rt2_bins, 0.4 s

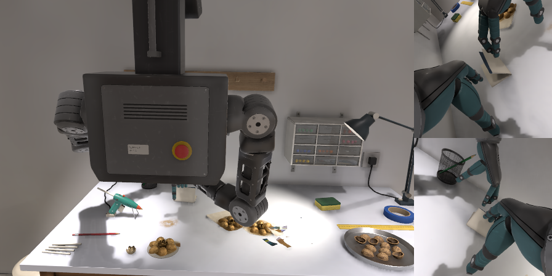R 442 26 833, 4 0 -100, 100 -9 4, 96, tips 15 -11 123, 21 104 125, 4 104 125, -13 105 122. L 581 86 820, 7 13 -99, 9 99 14, 96, tips 15 11 123, 21 -102 125, 4 -105 125, -13 -105 121. Base. Camera -762 -145 1395, 97 4 -25, 4 -100 2

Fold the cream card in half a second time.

0 123 136 110 129 147 121 0 128 128 128 128 128 128 128 128 128 128 128 128 128 104 100 127 125 122 0 128 128 128 128 128 128 128 128 128 128 128 128 128 128 128
